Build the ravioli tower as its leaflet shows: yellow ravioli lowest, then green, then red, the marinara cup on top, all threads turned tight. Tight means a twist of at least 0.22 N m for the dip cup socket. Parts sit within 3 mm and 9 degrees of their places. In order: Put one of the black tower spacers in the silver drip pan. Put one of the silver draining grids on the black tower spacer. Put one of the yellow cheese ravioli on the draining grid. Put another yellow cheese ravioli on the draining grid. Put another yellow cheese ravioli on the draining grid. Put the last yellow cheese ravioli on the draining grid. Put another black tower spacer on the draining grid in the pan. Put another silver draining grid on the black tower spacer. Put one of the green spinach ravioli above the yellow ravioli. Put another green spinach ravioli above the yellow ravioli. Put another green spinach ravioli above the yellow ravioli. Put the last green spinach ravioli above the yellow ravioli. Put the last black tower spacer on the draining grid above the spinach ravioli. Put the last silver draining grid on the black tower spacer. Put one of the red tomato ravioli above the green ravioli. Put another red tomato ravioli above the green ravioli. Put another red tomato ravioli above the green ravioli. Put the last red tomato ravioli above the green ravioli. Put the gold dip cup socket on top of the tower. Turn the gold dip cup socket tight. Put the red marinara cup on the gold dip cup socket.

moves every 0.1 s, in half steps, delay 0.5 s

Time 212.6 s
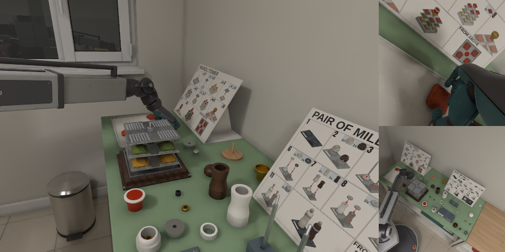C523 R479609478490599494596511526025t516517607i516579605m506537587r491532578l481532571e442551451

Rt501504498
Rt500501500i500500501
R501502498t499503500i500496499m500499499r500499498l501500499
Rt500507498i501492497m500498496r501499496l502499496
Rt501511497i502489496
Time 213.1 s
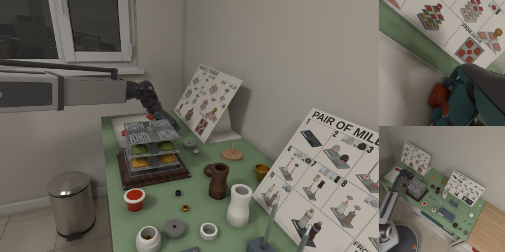C523 R479611478491599495596511526025t516518606i516579605m506537587r491532578l481532571e442554451

Rm500498496r500499496l502499496
Rt501511497i501489498m500498496r500499496l502499496
Ri501490498m500498496r500499496
Rt501511496i501491498m500499496r500499496l501499496
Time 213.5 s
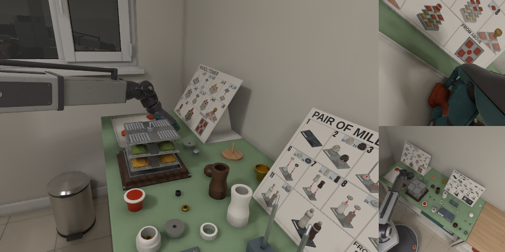C523 R479611478491599495596510526022t516519606i516577605m506536586r491531578l482532570e442554451

R501500498m501499496r500499496l501500496
R501486498m501499496r500499496
R502470499m500499496r500499496l500500498
R504444495500498500500m500499496r500499496l500500498
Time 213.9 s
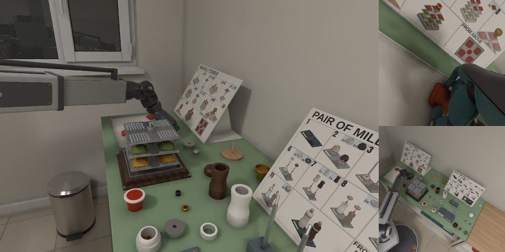C523 R479611478491599495596510526019t516520606i517575604m506534581r492530573l483530564e442554451

R504420487
R505402468501498498500t500510497i502490497m500500497r500500496l500501499
R508390450
R511398426501498498500
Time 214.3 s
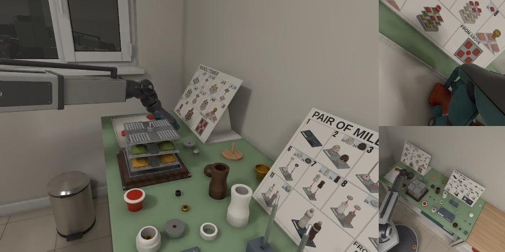C523 R479609478491599495596511526017t517521606i517576605m507532576r492529569l484530560e441553451

R515412406501496496500i501490497m500501498r500501497l501500500
R514432394501496496500
R515448384501498498500
R516462375501498498500
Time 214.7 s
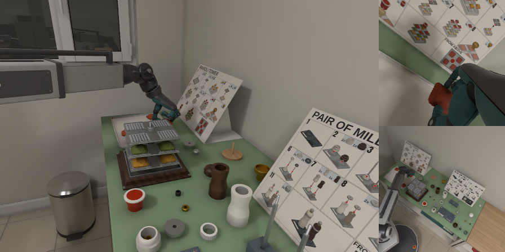C523 R479591473492600495596509527017t517521606i517576605m507532572r492528566l483530558e441539448

R516476373499498498500
R516486375499498498500
R513496383501498498500
R509502411501498498500
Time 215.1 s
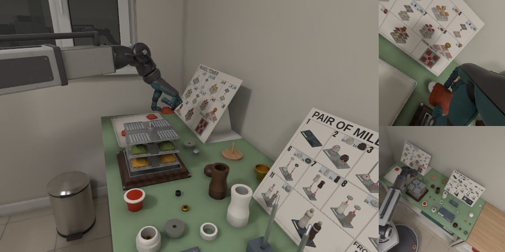C523 R482573453494600496595506530018t517521606i517576605m507533570r493529564l483531557e441523429

R508506438
R505514468
R503518488
R503512497498500499500
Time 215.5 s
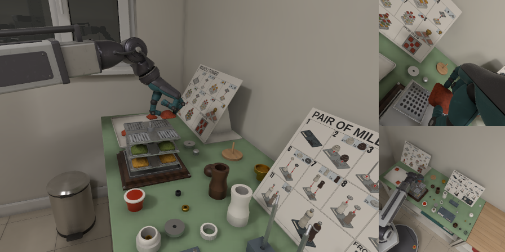C523 R485568426496600496595505531018t516521606i517575605m507533570r493529564l483531557e441519405

hold
hold
R501506498
R501514498500498500500
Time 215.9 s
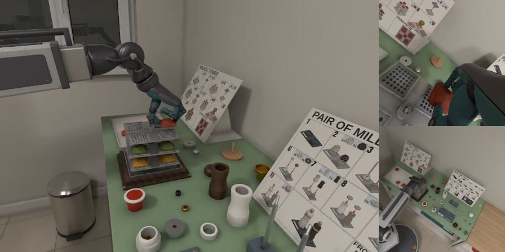C523 R486570415497600497595504532018t516521606i517575605m507533570r493529564l483531557e440520393

R501520498
R501524498
R501522498
R503516497502500501500t500508498i501492498r499500499
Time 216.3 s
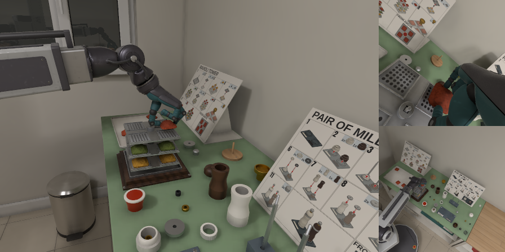C523 R486571415497600496595504532018t516521606i517575605m507533570r493529564l483531557e440522393

R503508497t500503499i500497499r500500499
Rt500499500i500501500r501500500l501500500
Rr501500500l501500500
Rt500499501i500502500r499500500l499500500
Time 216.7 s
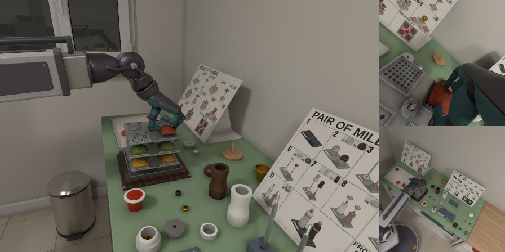C523 R485576415497600496594504533018t516521606i517575605m507533570r493529564l483531557e440525393

Rt500498501r499500500l499500500
Rt499497501i499503501m500500502r499500501l500500502
Ri500502500m500501508r500500503l501499505
Rt500498500m500501511r499501509l500501509
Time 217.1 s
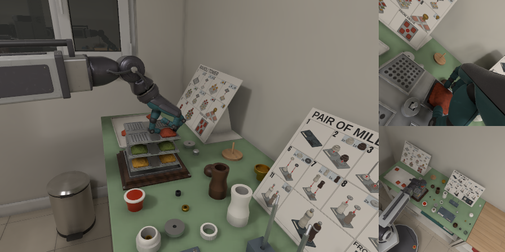C523 R486578415497600496594504533018t516521606i517576605m507533570r493529564l483531556e440527392

Rm500502511r499501508l500501506
Rm499503508r499501505l500502509
Rm499503506r500501503l500501506
Rr500501503l500501506
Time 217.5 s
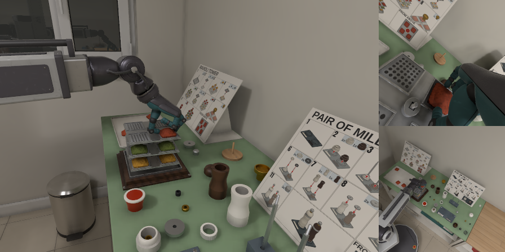C523 R486578415497600496594504533022t516518607i516578605m507533571r492529565l483530557e440527392

R501498498r500501503l500501502
R501488498m500500501l500501502
R500476500
R496464507
